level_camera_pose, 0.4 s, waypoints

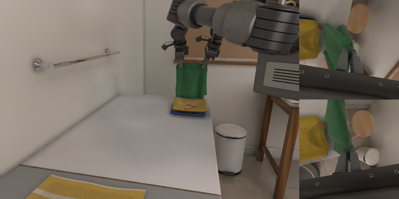R 304 166 1236, -22 87 43, 16 -40 90, 7. L 179 167 1257, 14 87 47, 16 -49 86, 7. Camera 384, 0 29 96, 100 -1 0
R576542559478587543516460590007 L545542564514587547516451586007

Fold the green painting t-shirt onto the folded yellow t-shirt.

R575546554478587543516459590004 L544546560514587548516451586004
